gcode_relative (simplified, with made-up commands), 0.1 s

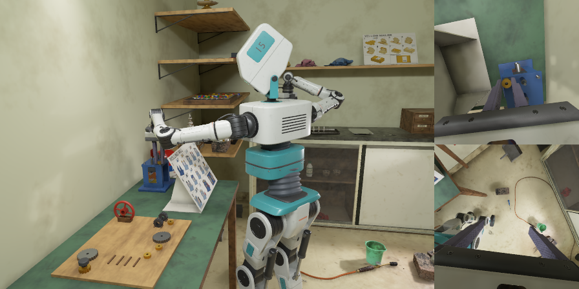R 300 -400 339, 0 0 -100, 0 -100 0, 128. L 558 351 169, 0 0 -100, 77 64 0, 26. Base. Camera -910 1092 659, 77 -60 -24, -62 -78 -2

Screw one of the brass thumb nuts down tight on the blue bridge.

T2 G91 G1 X0.6 Y0.9 Z0.0 A-0.4 B0.3 C-5.8 S0.0
